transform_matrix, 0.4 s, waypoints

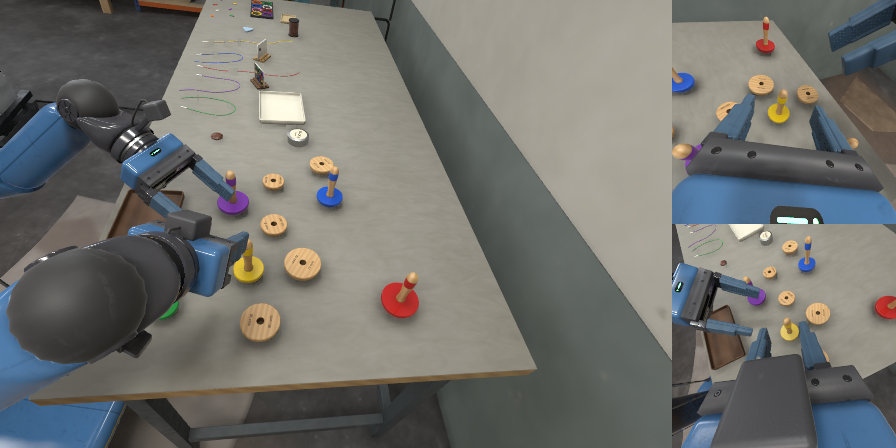R 578 87 189, 11 78 -61, 99 -14 0, 42. L 522 179 139, 83 -30 -47, -34 -94 0, 78. Camera 705 -186 558, 4 67 -74, 99 9 14
right matrix: 0.088 0.990 0.106 0.578 0.607 -0.138 0.782 0.087 0.790 -0.004 -0.614 0.189; gripper: 0.042
left matrix: 0.441 -0.340 0.831 0.522 -0.158 -0.941 -0.301 0.179 0.883 0.002 -0.469 0.139; gripper: 0.078

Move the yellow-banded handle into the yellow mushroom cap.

done
